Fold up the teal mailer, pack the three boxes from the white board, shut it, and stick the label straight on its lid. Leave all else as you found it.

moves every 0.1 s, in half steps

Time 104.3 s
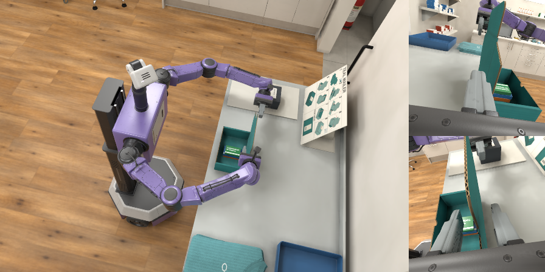C558 R580857451518550585598500479040e489845381 L600868506478500402402500522000e532864584

R508524541 L487502472
R503512520500500500460 L489502472
L490502477
L488502480
L471500491
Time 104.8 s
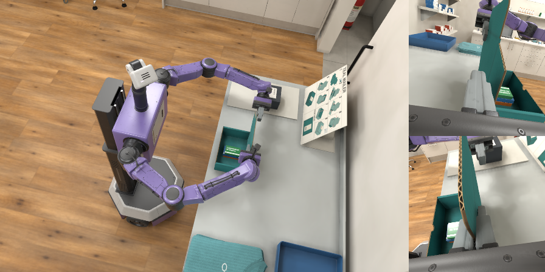C558 R580860455519550584598500479007e491846383 L598868501478500402402500522000e531864585

L451500499500498500516
L441500492
L441500480500500500533
L449500459
L457500445500502500510e496506505
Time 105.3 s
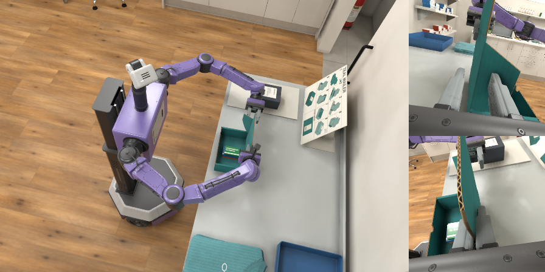C558 R580860455516550585598500481007e492846383 L588868498479500402402500521048e527863593

L464500433e505508491
L472500427e512508481
L485500428e518504470
L496498432500500500484e520504465
L505498446
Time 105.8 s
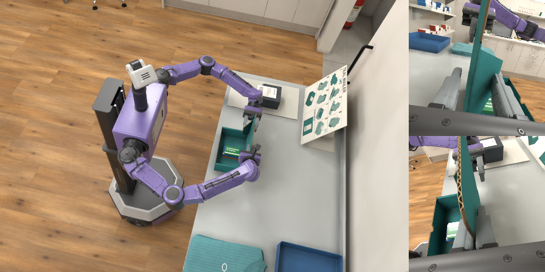C558 R580860454518550585598500479007e491846383 L584869485478500402402500522033e529864590

L511498461500500500467
L509500478500506500500
L504500489500512500500
hold
hold
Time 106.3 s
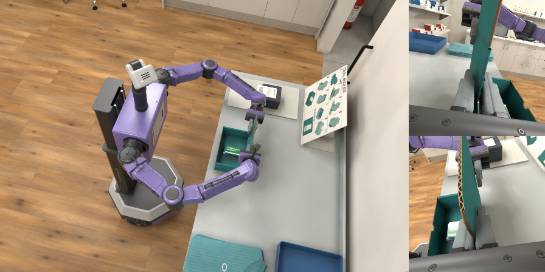C558 R580860455519550584598500479007e491846383 L585868481474500404404500526014e532865584

hold
L500500500500500500486
hold
L502500501
hold
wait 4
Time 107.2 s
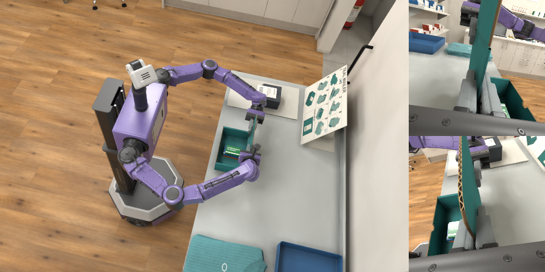C558 R580860455519550584598500479007e491846383 L585868481473500404404500527010e532865583

R500500500500500500515
hold
hold
hold
R494486476500500500507
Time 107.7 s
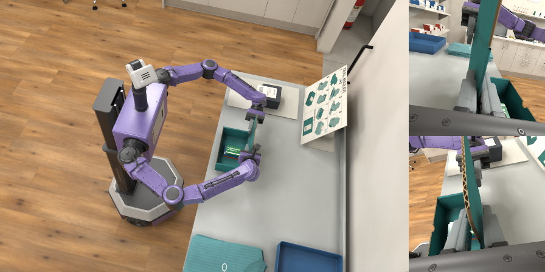C558 R580860455519550584598500479022e491846383 L585868481473500404404500527010e532865583

R484464436
R476454395504500500490
R472460367511500498500e459510461
R479488366526500495492e457536460
R493520379545500489500
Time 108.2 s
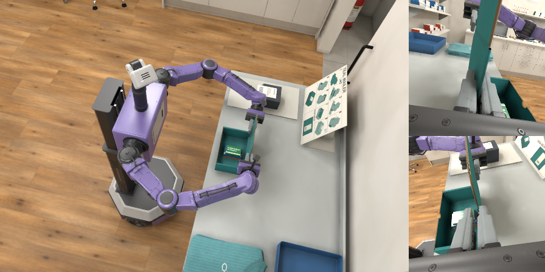C558 R577853437519546587598500478010e485846377 L585868481473500404404500527010e532865583

R505550397561500485490
R516566414571500482500
R523572457564500484500
R529566520547500488500
R515550561528500494500
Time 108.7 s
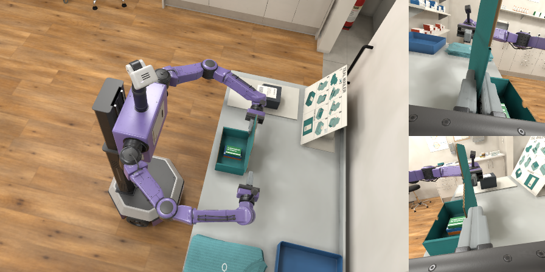C558 R580865423521506598598500479000e484863376 L585868481473500404404500527010e532865583

R483530566e482534491
R460514555504500500516
R454504547
R465500553500500500530
R481500566
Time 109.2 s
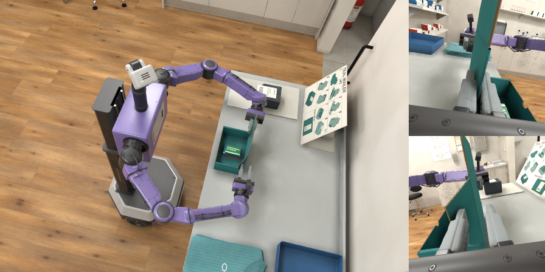C558 R575868434522500598598500478039e479867373 L585868481471500404404500529010e532865583

R494500573500500500509
R504500579
R513500573500500500503
R523500564e532506523
R528500551500500500482e535508526
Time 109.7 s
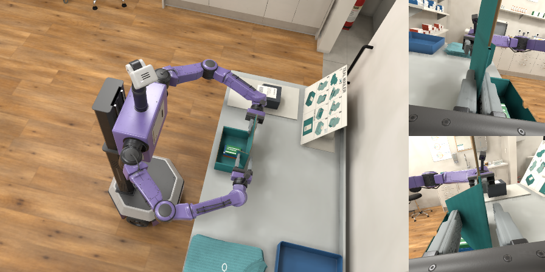C558 R575868448522500598598500478050e482867375 L585868481472500404404500528010e532865583

R530500535
R524500522500500500468
R517500511
R509500505500500500493
R505500504500500500493
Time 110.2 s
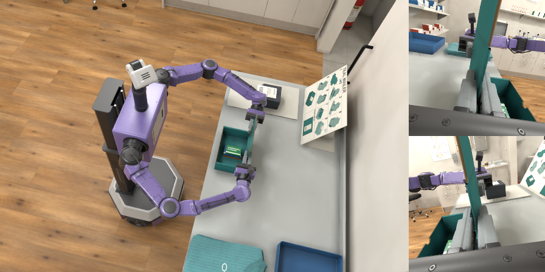C558 R579868452521500598598500479010e486868378 L585868482472500404404500528010e532865583

R501500503500500500495
R501500503500502500495
R504500501500504500495
R504500501500504500500
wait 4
R502500501
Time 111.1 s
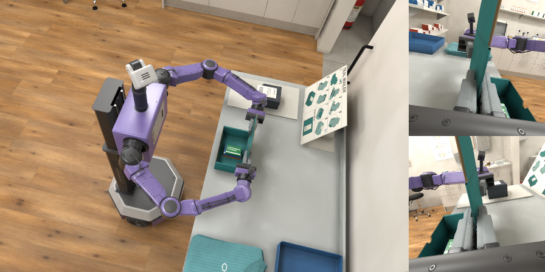C558 R579868452519500598598500481009e487868379 L585868482472500404404500528010e532865583

R497500501
R491500495500506500517
R482500487
R476498474500504500518
R473498460
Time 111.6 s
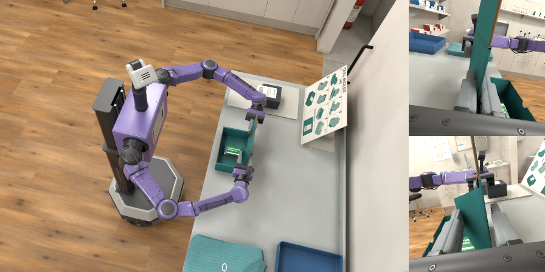C558 R576868450521500598598500479043e484868376 L585868481473500404404500527010e532865583

R476500450500500500510
R480500445
R484500442
R489500440
R492500448
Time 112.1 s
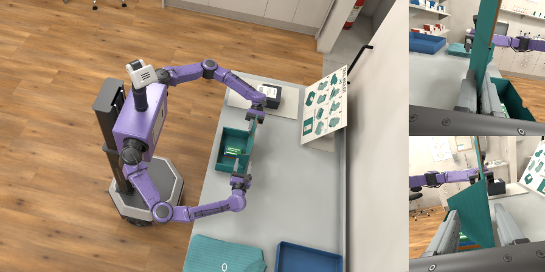C558 R573868439521500598598500479053e478867372 L585868481473500404404500527010e532865583

R494500466
Re494506498
hold
hold
hold
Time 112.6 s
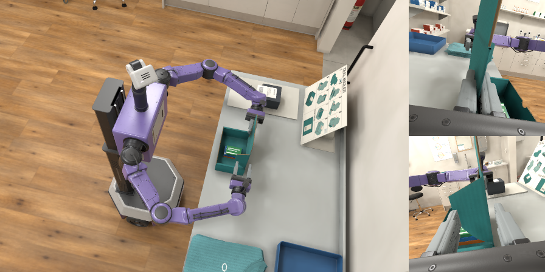C558 R572868436521500598598500479053e477868372 L585868481473500404404500527010e532865583

hold
R495488492500500500488 L489500502497500486500
R485474484499500497477 L479502505494500472500
R470454489498500493500 L467504507490500458500
R454440502498500489491 L462508509489502451500
R442432516497500486500 L458512510487502446500
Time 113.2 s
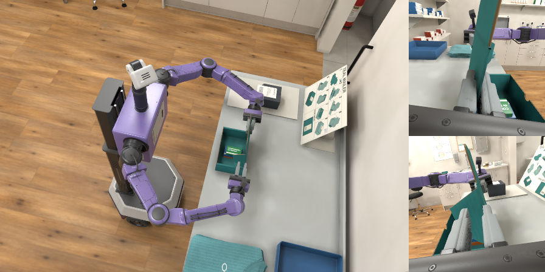C558 R569863434521500598598497479021e474865369 L582869482474501404405518526010e530865587

R437430525497500486492 L457516511487502444500
R437430530495500485500 L460520510486502441500
R441434535497500486500 L462522511487502444500
R468452563498500489500e491492496 L469520508488502453500e483518521
R495474592e524502509 L478516507491500467500e485518516
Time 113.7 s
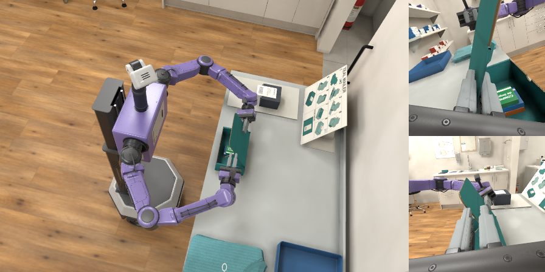C558 R558851439522500598597488478013e465861365 L574872483474504403418552524010e526868593

R515490611e550506521 L488510504495500479500
R519496606e553506524 L495508502496500488500
R495498580498500493500e525504512 L497504503497500492500
R468502550498500489505 L497504501498500493500
R456518526496500481500 L497504501498500493500
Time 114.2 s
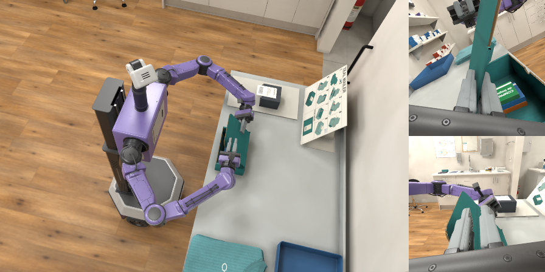C558 R558848458521500598597485479015e472862368 L572874484475504403425563522010e525869594

R459536512495500479521 L497504501498500493500
R471556508493500474500 L497504501498500493500
R480572507492500469516 L499504502498498493500
R490590503491500469500 L497506503496496488500
R500598500492500471519 L495510502495496485500
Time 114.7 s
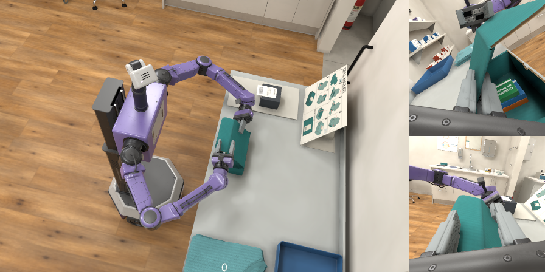C558 R551858460522500598592466479055e467866366 L571875484474505404431569522010e524870595

R510596495494500476500e501544509 L490512503493498478500
R519586495495498481494e511546515 L489514502492498476500
R522572493496500483500e510536512 L488516504493498474500
R521560495496500483484e512530513 L488518504493500474500
R514548497497500486500 L486520503491502473500
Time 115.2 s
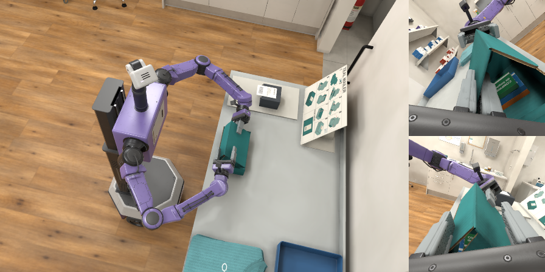C558 R554873460521500598586453481073e468873368 L569878485476506403445581518010e522872597

R505540498496500488479 L485520501492502471500
R494532500496500488500 L485520501492502471500
R483524504496500488490 L485524501492504469500
R474516507496500488500 L485524501494506470500
R469512509498500489490 L487522501495504473500
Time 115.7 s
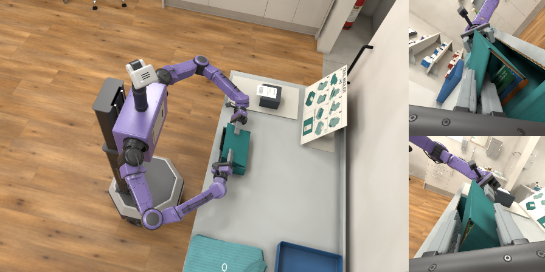C558 R553879460521500598582446482050e466876368 L567882485477505403462591514010e520874598

R474506507499500491490
R483502504500500496490 L497510501498500489510
L502504501500498496508
L504498501
R500502500 L504496506
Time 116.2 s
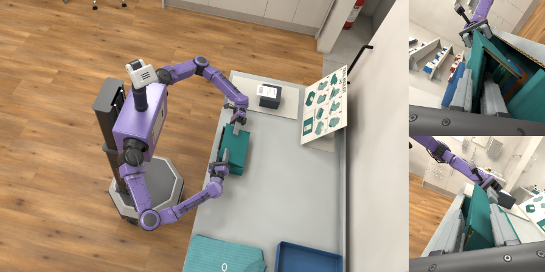C558 R549880461521500598580443482040e464876367 L566883485476505403469594513018e520875598

R500502500500500500497 L507496515503498499497
R500502500500500500497 L510498536510500497500
L515498557519500495500
L519498574531500492500e484462530
L520498583540500490500e481454533
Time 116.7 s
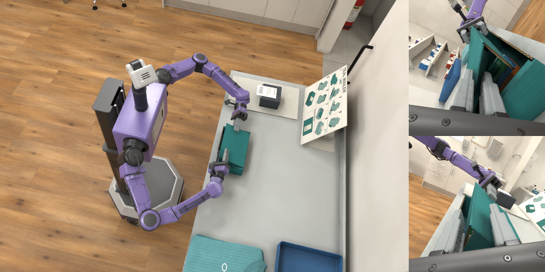C558 R549880461522500598580443482040e464876367 L568883493477514404471594521015e518871602

L519500584547500490500e482452530
L518500577547500490503e488456521
L513500556535500492500e493470512
L508500531521500495500
hold
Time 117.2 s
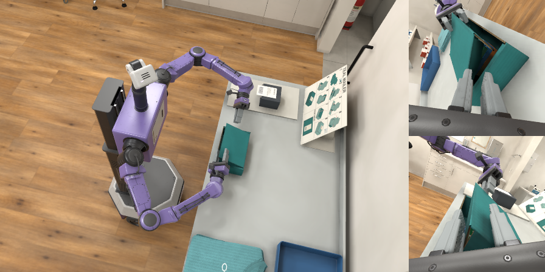C558 R549880461521500598580443482040e464876367 L570883506479540411476586544018e515863606

L501500503
hold
hold
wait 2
R492506499496500509505 L507484526501500498500
R485512501490500520508 L516468553504500491500
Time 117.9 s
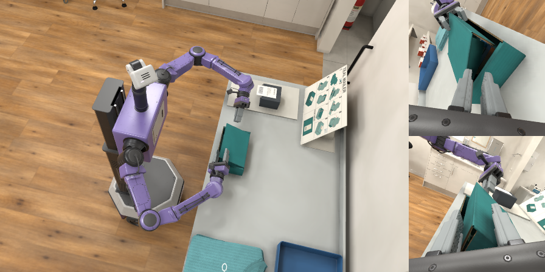C558 R549881461521501598581444483049e464876367 L571882508479542412477586546018e515863606

R482520502485502535500 L526464576512500462500
R483526504480504546503 L531472580522502431503
R488530504481506550500 L534486573531504407500
R492532503481506549500 L536496563538506395500
R495530502485506544500 L535500554545508393500
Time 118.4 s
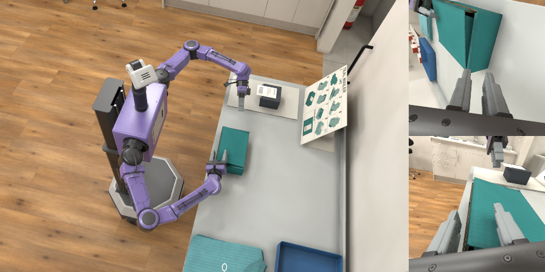C558 R546886462521519596594468485052e463869365 L577878522504561421520577561021e508858612

R497528501489506534500 L536502552549510394500
R497522501493504523500 L534500551553510396500
R497516501e502500501 L534498551556512397503
R501494498498502506500e500498500 L534496551561512401500
R505470493494500504489e499488497 L534492551567512404504
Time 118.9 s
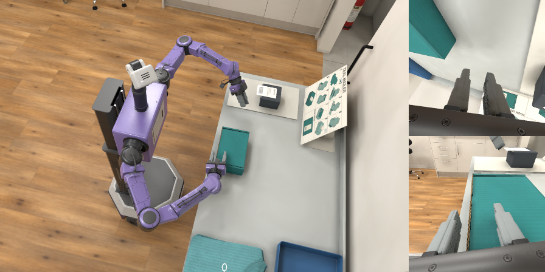C558 R546889462521526594597480484052e464866365 L583878533546570446561519577025e498855618

R516452474486502510500 L534490551570510407500
R526442454473504515477 L533488553574510408500
R535444436464506522500 L531488553578508412500
R541450426456508526487 L529486552582506416503
R546452419453508527500 L529484552583502418500
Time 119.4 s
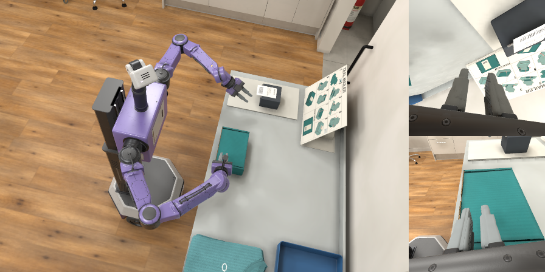C558 R552878452519547586598489485016e466857365 L589876543582552476554444562028e491855621

R547454417453510527492 L529482552584498421500
R544456418454510525500 L527480553588494422500
R539460425457510522500e539446526 L522478549584490427500
R527472446468508516500e529464520 L514482535561492446500
R516484470e517480513 L507488520536494469500
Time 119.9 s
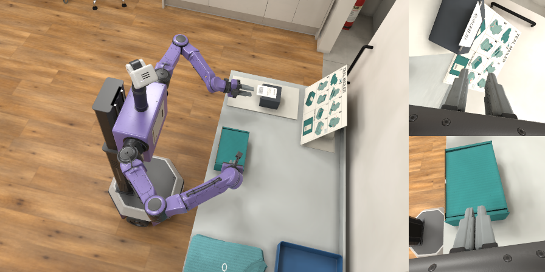C558 R560871438515571569598498481006e474845370 L594873553599517498517404521028e490857621

hold
hold
hold
hold
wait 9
Le500494500
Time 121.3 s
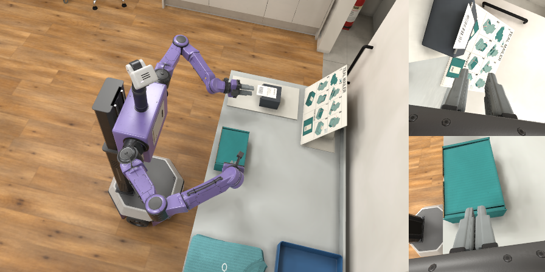C558 R560870437515572567598499480006e475843370 L594873553599513500513402517028e491857621

hold
hold
Le498502499
Le498504499
Le497502501
